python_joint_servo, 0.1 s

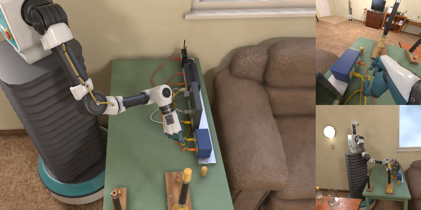R joints -11 38 79 -6 -81 146, 272 -633 834, 31 -32 -90, -68 -73 2, 20, tips 16 23 106, 17 71 107, 7 43 74, -10 40 66, -21 39 60. Torso joints 449. Base. Camera -334 -1082 1922, 46 46 -76, 72 -69 1
arm.servo_j([-0.185, 0.665, 1.385, -0.103, -1.422, 2.555])
arm.gripper.move(0.020)
arm.move_thumb(0.016, 0.023, 0.106)
arm.move_index(0.017, 0.071, 0.107)
arm.move_middle(0.007, 0.043, 0.074)
arm.move_ring(-0.010, 0.040, 0.066)
arm.move_little(-0.021, 0.039, 0.060)
torso.move(0.449)
base.move(0.000, 0.000, 0.000)

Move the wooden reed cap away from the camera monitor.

arm.servo_j([-0.228, 0.669, 1.431, -0.115, -1.425, 2.598])
arm.gripper.move(0.024)
arm.move_thumb(0.016, 0.020, 0.106)
arm.move_index(0.016, 0.074, 0.107)
arm.move_middle(0.007, 0.043, 0.073)
